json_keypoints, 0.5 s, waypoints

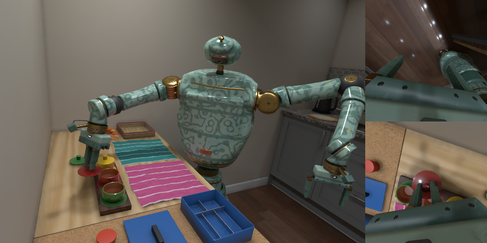R 587 -331 136, 23 -5 -97, -23 -97 0, 20. L 286 497 76, 0 0 -100, 0 -100 0, 110. Base. Camera 1156 176 537, -92 -29 -28, -33 94 10
{"right": {"points": [558.4, -324.7, 252.0, 591.2, -311.7, 135.6, 581.9, -350.7, 135.5]}, "left": {"points": [286.4, 497.4, 196.1, 286.2, 432.3, 76.2, 286.3, 562.3, 76.1]}, "base": [0.0, 0.0, 0.000]}

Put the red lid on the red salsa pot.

{"right": {"points": [481.8, -310.9, 241.4, 513.2, -299.0, 124.7, 504.7, -334.8, 124.6]}, "left": {"points": [286.1, 497.3, 196.3, 286.0, 432.3, 76.3, 286.1, 562.3, 76.3]}}
